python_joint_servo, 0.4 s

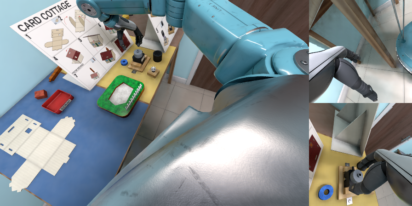R joints 104 29 -95 69 68 -115 138, 604 -308 894, 1 0 -100, -21 -98 0, 55, tips 15 12 124, 21 81 126, 4 81 125. L joints -38 56 -35 95 -96 -25 133, 108 347 508, 0 0 -100, -94 34 0, 96, tips 15 12 123, 21 -106 124, 4 -106 125. Torso joints 203. Base. Camera 160 -44 1236, 34 -32 -89, -69 -72 0
right.servo_j([1.821, 0.499, -1.654, 1.203, 1.192, -2.007, 2.401])
right.gripper.move(0.055)
right.move_thumb(0.015, 0.012, 0.124)
right.move_index(0.021, 0.081, 0.126)
right.move_middle(0.004, 0.081, 0.125)
left.servo_j([-0.657, 0.980, -0.612, 1.659, -1.679, -0.437, 2.328])
left.gripper.move(0.096)
left.move_thumb(0.015, 0.012, 0.123)
left.move_index(0.021, -0.106, 0.124)
left.move_middle(0.004, -0.106, 0.125)
torso.move(0.203)
base.move(0.000, 0.000, 0.000)

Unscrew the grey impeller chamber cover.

right.servo_j([1.882, 0.492, -1.880, 1.116, 1.464, -1.945, 2.654])
right.move_thumb(0.015, 0.011, 0.124)
right.move_middle(0.004, 0.082, 0.125)
